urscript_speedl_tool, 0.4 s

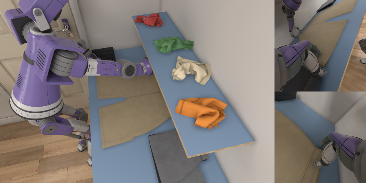R 125 915 962, 0 100 0, -9 0 100, 60, tips 15 9 124, 21 84 125, 4 85 126, -12 85 122. L -328 920 996, 0 100 0, -92 0 40, 60, tips 15 -9 124, 21 -84 126, 4 -84 125, -12 -85 122. Base. Camera 1700, -2 76 65, 100 3 0

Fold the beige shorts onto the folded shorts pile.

speedl(in_tool([0.001, 0.000, 0.027, 0.00, 0.00, 0.00]), a=5) # right
rq_move(95) # right
set_thumb([0.000, 0.000, 0.000]) # right
set_index([0.000, 0.000, 0.000]) # right
set_middle([0.000, 0.000, 0.000]) # right
set_ring([0.000, 0.000, 0.000]) # right
speedl(in_tool([0.000, 0.000, 0.016, 0.00, 0.00, 0.00]), a=5) # left
rq_move(96) # left
set_thumb([0.000, 0.000, 0.000]) # left
set_index([0.000, 0.000, 0.000]) # left
set_middle([0.000, 0.000, 0.000]) # left
set_ring([0.000, 0.000, 0.000]) # left
set_base([0.000, 0.000, 0.000])
